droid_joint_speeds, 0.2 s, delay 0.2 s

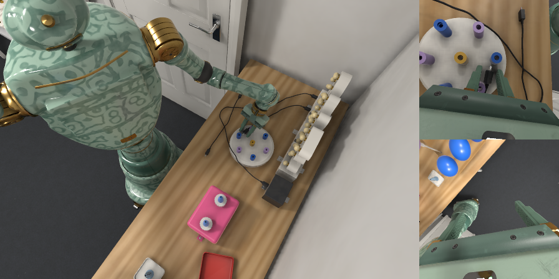R joints -30 142 -1 59 -61 99 131, 470 -543 469, 0 0 -100, 0 -100 0, 110. L joints -9 23 39 91 103 -131 -55, 264 458 46, 14 -48 -86, -95 -30 1, 32. Torso joints 421. Base. Camera 646 96 1102, -37 17 -91, 47 88 -2

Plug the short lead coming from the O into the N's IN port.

[0.00, 0.00, 0.00, 0.00, 0.00, 0.00, 0.00, 0.00, -0.01, 0.00, 0.00, 0.01, 0.00, 0.00, 0.00, 1.00, 0.000, 0.000, 0.000, 0.00]
